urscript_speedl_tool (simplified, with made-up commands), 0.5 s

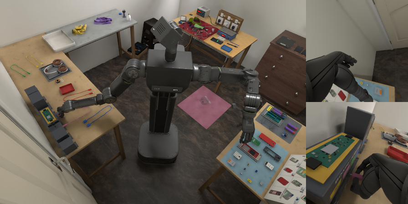R -680 1188 775, -30 91 -28, -67 0 74, 1, tips 14 29 90, 16 47 92, 6 38 53, -8 36 47, -18 35 43. L 513 869 476, 0 100 0, 6 0 100, 81, tips 13 10 103, 18 -89 104, 3 -90 105, -11 -90 102, -24 -88 86. Base. Camera 1213, 3 79 62, 100 -4 0

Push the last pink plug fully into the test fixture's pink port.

right: speedl(in_tool([-0.010, 0.000, -0.005, 0.00, 0.00, 0.00]), a=5)
right: rq_move(255)
right: set_thumb([-0.002, -0.013, 0.007])
right: set_index([-0.003, 0.012, 0.007])
right: set_middle([-0.001, -0.002, 0.002])
right: set_ring([0.000, 0.000, 0.000])
right: set_little([0.000, 0.000, 0.000])
left: speedl(in_tool([0.000, 0.000, 0.000, 0.00, 0.00, 0.00]), a=5)
left: rq_move(0)
left: set_thumb([0.000, 0.000, 0.000])
left: set_index([0.000, 0.000, 0.000])
left: set_middle([0.000, 0.000, 0.000])
left: set_ring([0.000, 0.000, 0.000])
left: set_little([0.000, 0.000, 0.000])
set_base([0.000, 0.000, 0.000])
